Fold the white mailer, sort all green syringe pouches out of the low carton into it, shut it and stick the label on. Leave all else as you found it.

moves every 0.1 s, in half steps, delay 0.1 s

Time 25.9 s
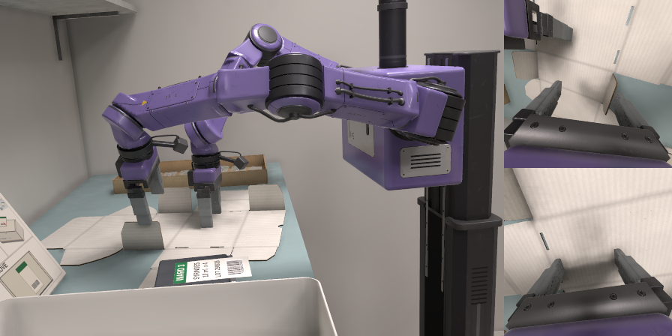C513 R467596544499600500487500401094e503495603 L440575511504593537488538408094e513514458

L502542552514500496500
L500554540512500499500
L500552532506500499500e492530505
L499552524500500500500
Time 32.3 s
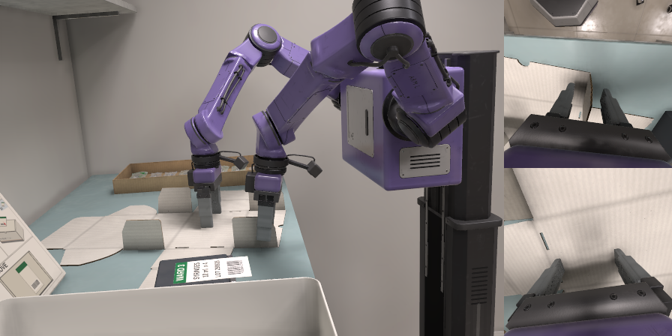C513 R467596544500600500487500401094e504495603 L498590495486599502488500401050e545492434

L494522501500500500460
L494522501500500500472
hold
hold
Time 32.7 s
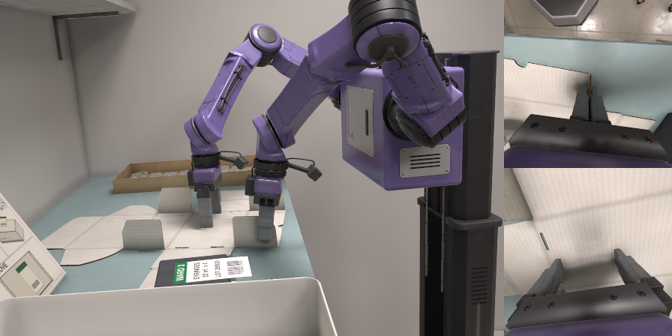C513 R467596544499600500487500401094e504495603 L498591495486599502488500401007e544492435

L494508499
L486500500500500496500e494506499
L476488501499500494500
L462476502499500492500
L454470505499498492500
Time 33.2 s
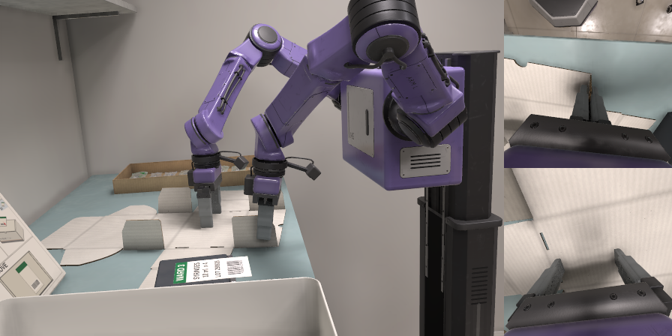C513 R467596544499600500487500401094e504495603 L498591495487599501487500401007e543492435

L446472506499498492500
L440476507499498492500
L434482507501498490500
L431488510501498490500e459510527
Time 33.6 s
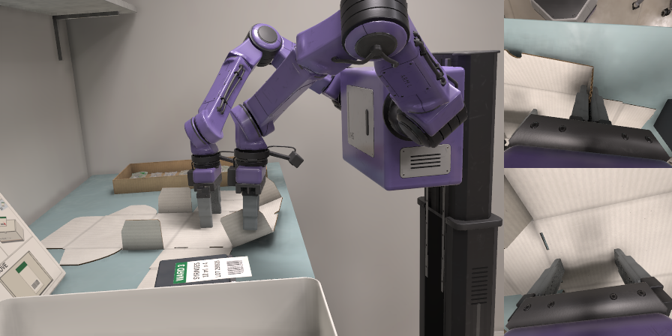C513 R467596544499600500487500401094e504495603 L490585495493600500487499401008e540491438

L429498510499498490500e455514529
L429506510499498492500
L431516510499498492500
L432524507499498492500
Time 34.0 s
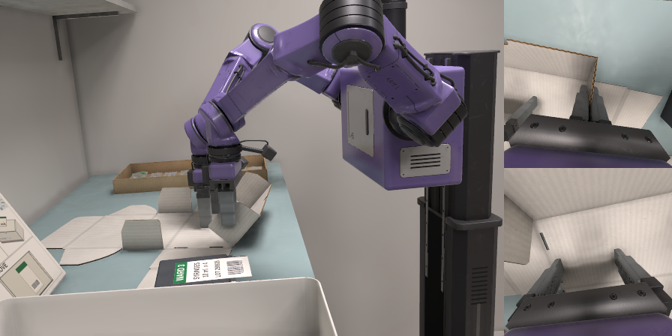C513 R467596544499600500487500401094e504495603 L480583497499600500487500401008e533493443

L436532507499498490500
L444536506499498492500
L462530504
L480520502500500498532
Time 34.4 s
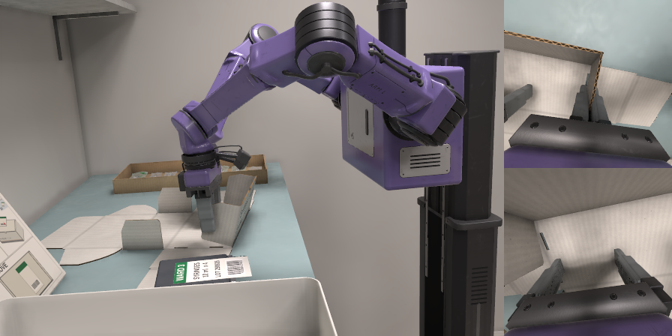C513 R467596544499600500487500401094e504495602 L469587498506600499488500401008e524497450

hold
L494508499
hold
L490502499500500502500
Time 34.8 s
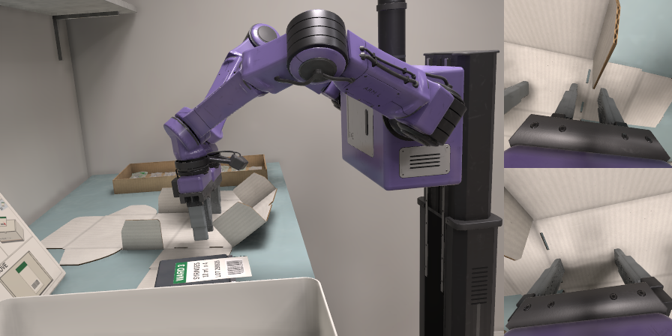C513 R467596544500600500487500401094e504495603 L467589499507600499488500401040e522499452

L456506505501500506500e485516510
L420508509501500510500e469528528
L393512512501500512500e458540541
L385512513501500512500e457542549
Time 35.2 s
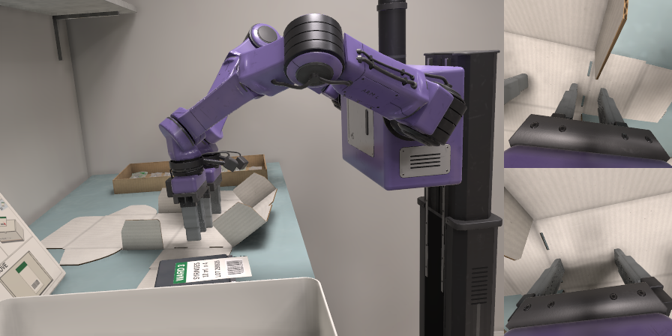C513 R467596544499600500487500401094e504495603 L461590499504600499488500401040e520501453

L385512515502500514500e458546553
L385512515502500514484e460552557
L385512515502500514500
L391512512502500514500
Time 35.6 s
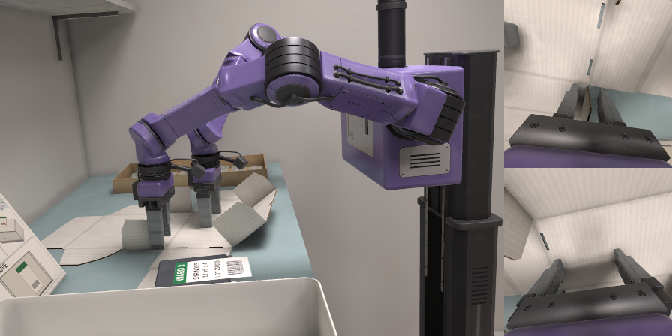C513 R467596544499600500487500401094e504495603 L442591502496600500488500401024e512509463

L422508509
hold
hold
L494502501500500502484
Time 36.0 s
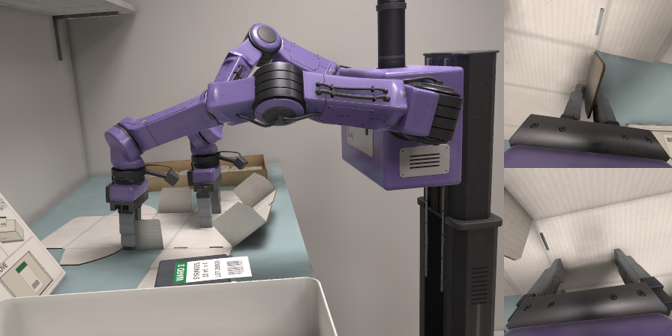C513 R467596544500600500487500401094e504495603 L427592503491600501488500401024e508518472

hold
L496504498
hold
L496502496
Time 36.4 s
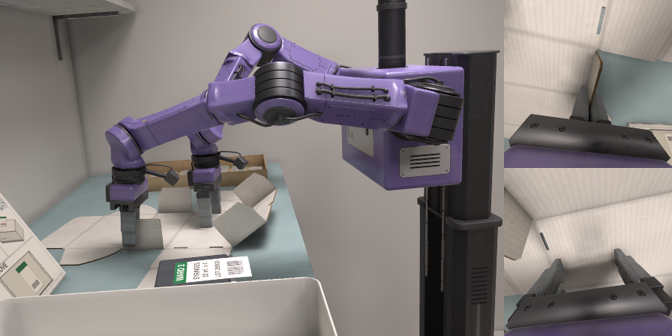C513 R467596544499600500487500401094e504495602 L427592504490599501487500401007e508518472

L506492495
L515480494
L529470493
L537468492
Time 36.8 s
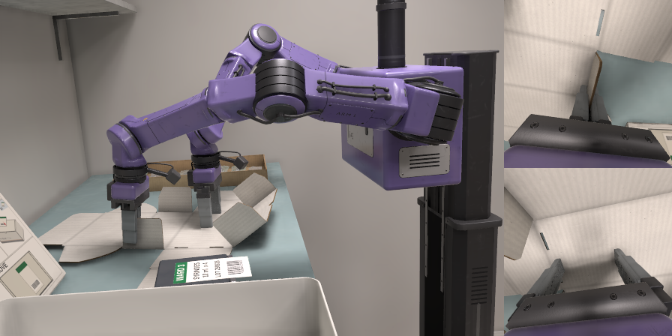C513 R467596544500600500487500401094e504495603 L429591504490599502487500401008e509515470

L545470491
L551472492e529456457
L557478492e531460454
L562486493e533464454
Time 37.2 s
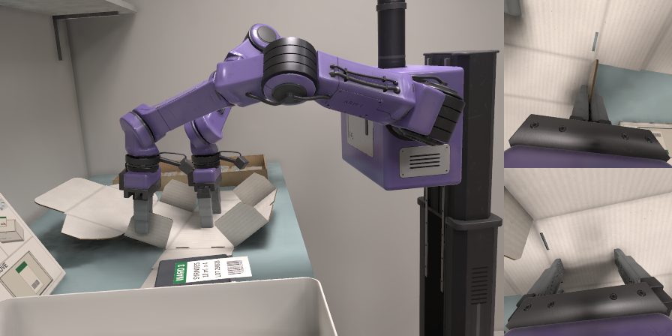C513 R467596543500600500488500401094e504495603 L436586502489599501488500401008e513507464

L566496493
L568508493
L566518493
L564528493
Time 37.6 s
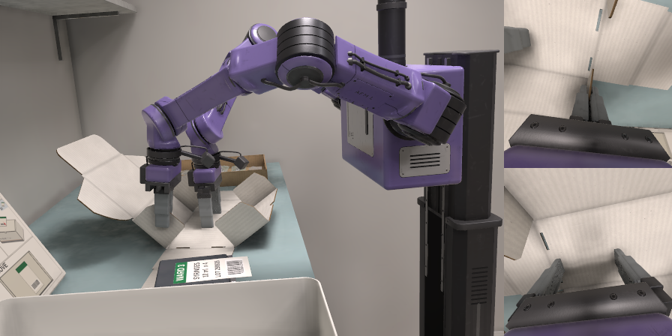C513 R467596543500600500489500401094e503495603 L448583501488599501488500401008e519501456

L557538492
L551546492499500494500e514504476
L542544493498500484500
L530540495497500474500
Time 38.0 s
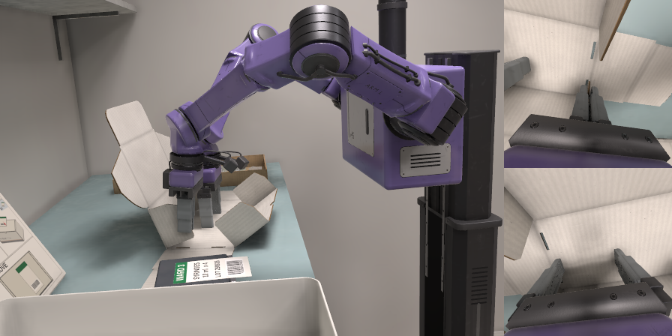C513 R467596543499600500489500401094e503495602 L459587500488599501488500401008e524498451

L520536496497500468500
L514538496497500470500
L508540497497500474500
L504540498498500480500
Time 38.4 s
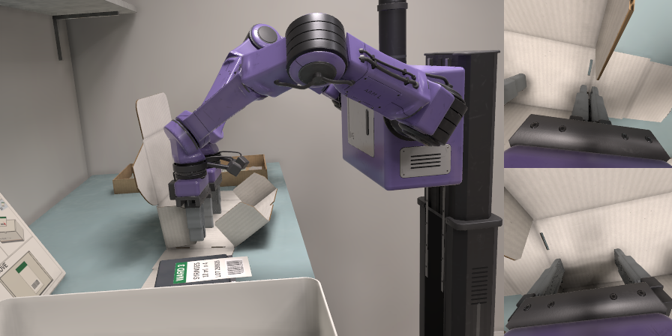C513 R467596543499600500489500401094e503495603 L464592499503600500488500401008e521501452

L498532500498500486500
R498518502 L496522500499500492538
R498480504498502504500
R496432504499502510500
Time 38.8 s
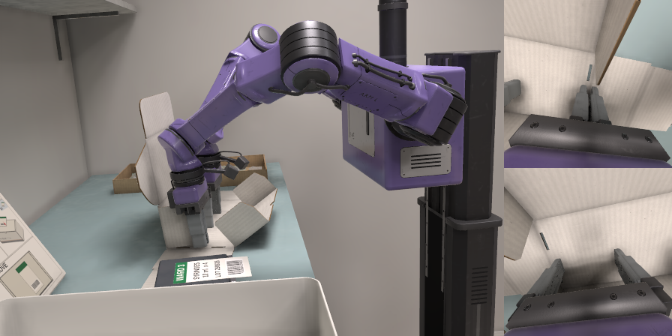C513 R467596543499600500489500401094e503495602 L465595499510600499488500401022e519503454

R494386503500502514500e549430523
R500370502502502516500e555430526
R524384513502500516500e564428533
R551406529504500518460e577426540
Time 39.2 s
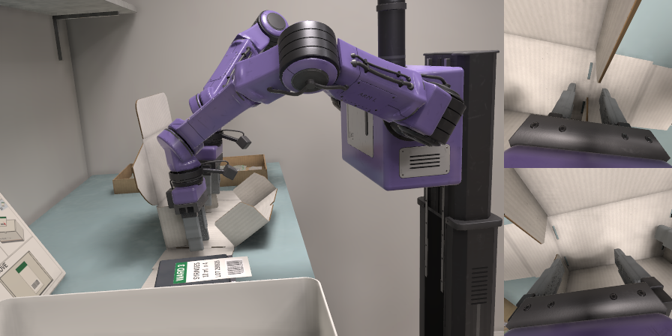C513 R467580544492600500488499401094e511485606 L465595499509600499488500401046e519503454

R581440541504500518460e588428547
R600472549504500516463e591438544
R606508553504500514500e586450535
R598534550503500512500e561468527
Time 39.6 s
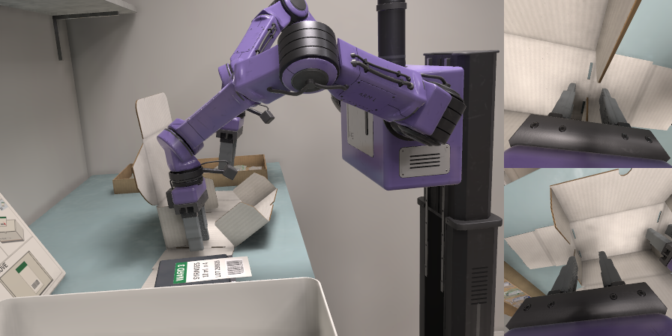C513 R480567550480598502488499401040e526472614 L465595499509600499488501401046e519503454

R568568533e514492502
R534588516500500502500e479506474
R509574505e472510467
Re486506481
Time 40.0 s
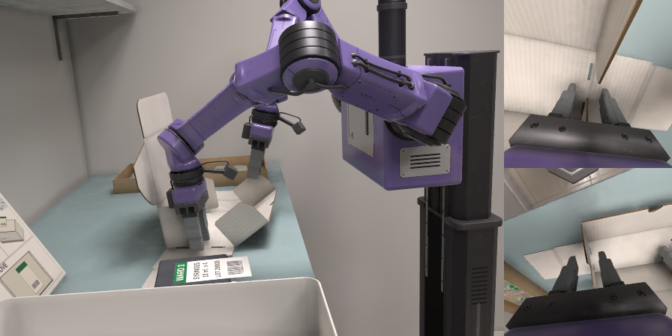C513 R494576557474597503488499401040e532469615 L465595499509600499488500401046e519503454

hold
L502518498
hold
hold
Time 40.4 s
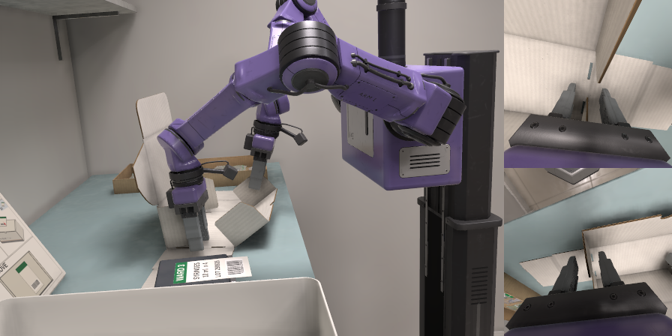C513 R494580557474597502488499401040e530469612 L465595499509600499488500401046e519503454

hold
R496504498
hold
R494504499
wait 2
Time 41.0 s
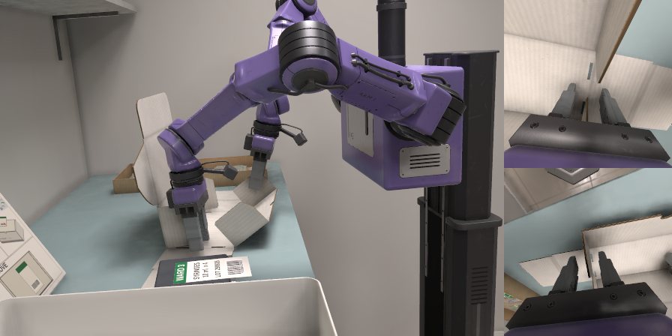C513 R494581557474597502488499401040e530469612 L465595499509600499488500401046e519503454

hold
R494516499500500500492
R492528499500498500478
R494526499
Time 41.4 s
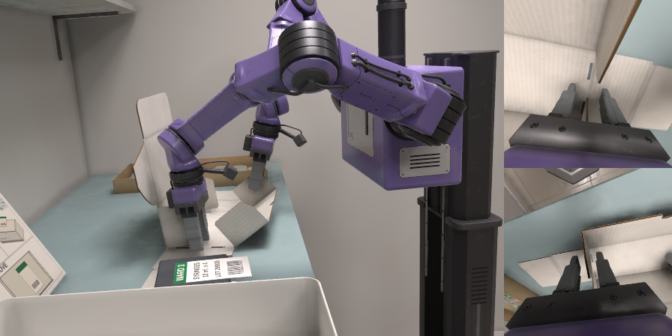C513 R494582557474597502488499401019e529469612 L465595499509600499488500401046e519503454

hold
hold
R496502500
R496502500500500500489
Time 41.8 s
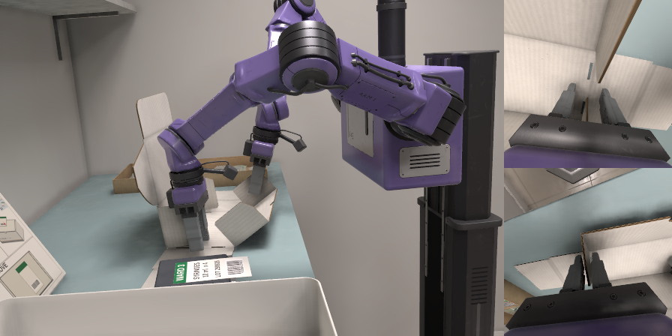C513 R494584557474597502489499401018e528470609 L465595499509600499488500401046e519503454

hold
hold
hold
R490502499499500490500
R478500500497500476500
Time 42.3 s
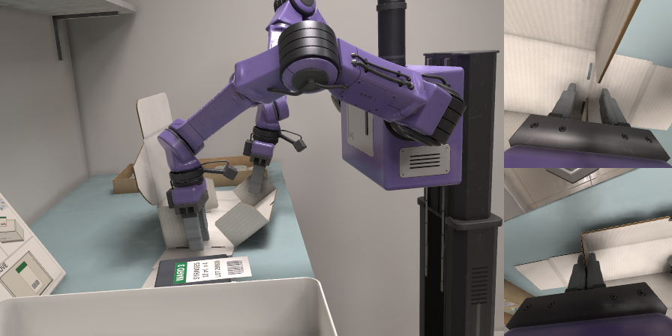C513 R494584557474596502488499401007e528470609 L465595499509600499488500401046e519503454

R466500502496500460500e429560568
R454504505495500454500e423572565
R446512506496500460500e433570546
R442520504497500472500
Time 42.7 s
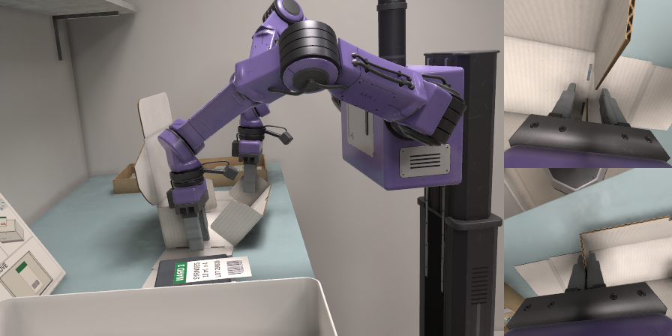C513 R490583558493600500489500401007e519478619 L465595499509600499488500401046e519503454

R440530505498500484500
R438540505
R450540503
R470532501
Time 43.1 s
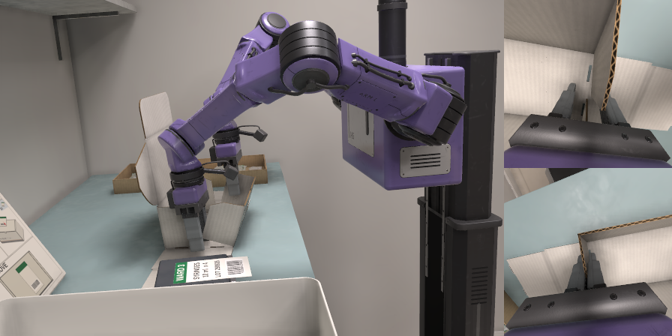C513 R480586559507600499489500401008e511487621 L465595499509600499488500401046e519503454

hold
R494514499
hold
hold
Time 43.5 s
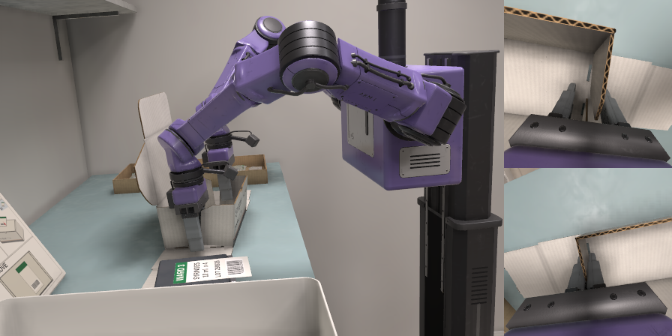C513 R477588559507600499489500401007e509489621 L465595499509600499488500401046e519503454

R496514498500500496500 L500512498
R494516499499500490500 L500508498499500490500
L498504498498500484500
L498500498498500480460
L500502498498500482460
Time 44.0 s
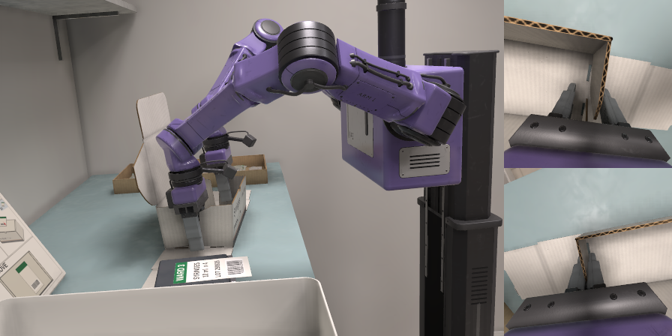C513 R476589559511599498489500401007e508491621 L465594499511599499488500401046e519503455

L500506498499500488466
hold
hold
hold
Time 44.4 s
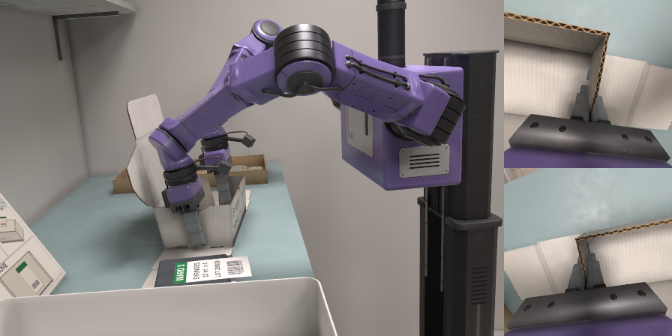C513 R476589559511599498489500401007e508491621 L464593499516599498488500401006e518504456

R500510498500502500533
hold
hold
hold
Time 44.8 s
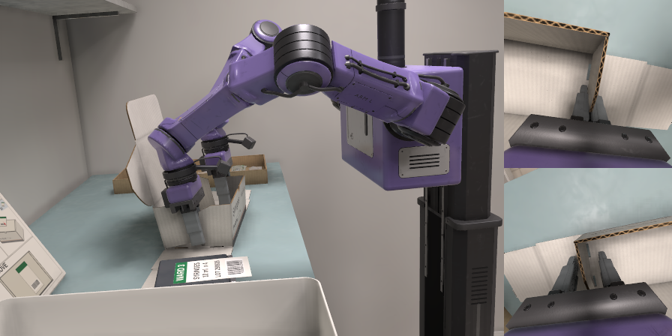C513 R476590559512599498488500401040e507491620 L464593499517599498488500401006e518504456

R498494500
R494460501e512488515
R490420505e525476523
R488396517498500500500
R490400537494500501500
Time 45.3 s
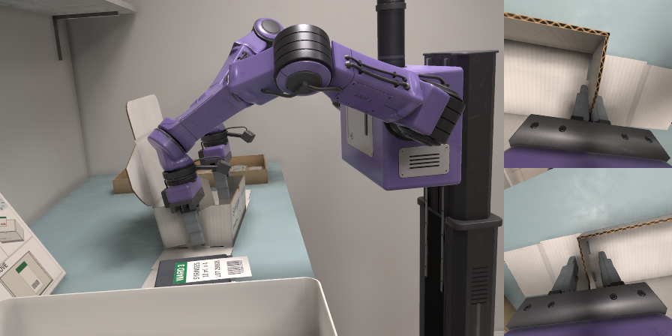C513 R476584559511599498488499401040e509489622 L464593499517599498488500401006e517504456

R491426563482500504500
R491454585473500507500e556516629
R493480601467500508500e562544646
R496492607467500508467e568564645
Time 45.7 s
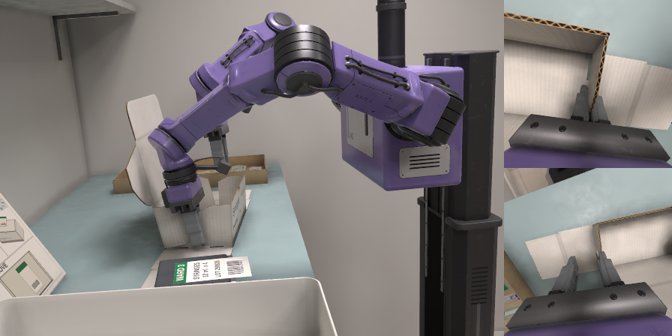C513 R474569569508599489488490401040e519486637 L464593499517599498488500401006e517504456

R496502609469502507500e575580635 L502510498504500496500
R496510607469502509500 L502510498508500495500
R497524605467502510500 L500510498510500495500
R501538600467500510500 L500510498511500493500
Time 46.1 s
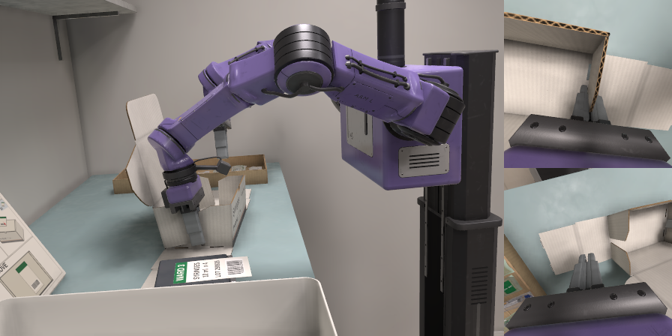C513 R474568589503595468489469406004e532500663 L464593499517599500488502401006e518504455

R502556594467500508500 L500510498511500493500
R503566586469500507500 L502510498511500495500
R502570576471502507500e576650530 L502510498511500495500
R503564568475502507500e570622512 L502510498511500495500
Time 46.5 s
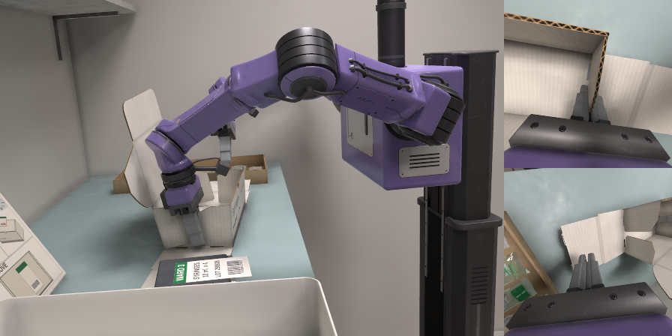C513 R474576606497586448491448415004e548525677 L464593498517598506487509401006e519505452

R503546546484502504500e545568503
R501522524e520528500
R498506504
hold
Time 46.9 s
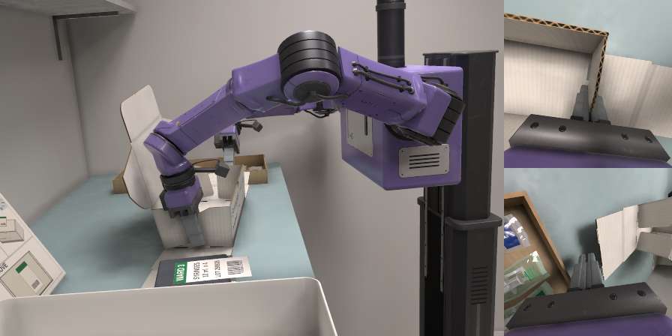C513 R475584615494578438492438422004e557542679 L464593498518598511487513402006e519506450

hold
R498502500500500500500
hold
R497504492
R498506480
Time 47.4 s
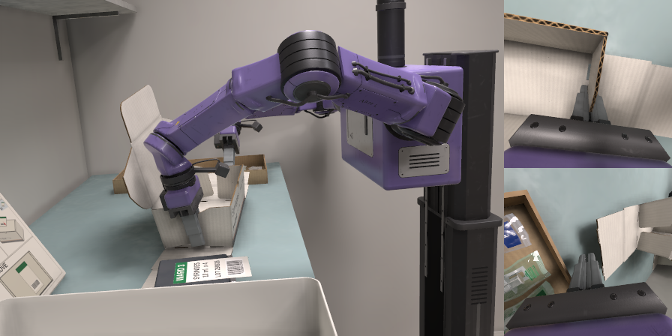C513 R475584615494578438493438422004e557542679 L464593498518598511487513402006e519506450

R496516466
R495528458
R493512456496500500500 L500510500497500494500
R493470458490500501500 L500510500493500495500
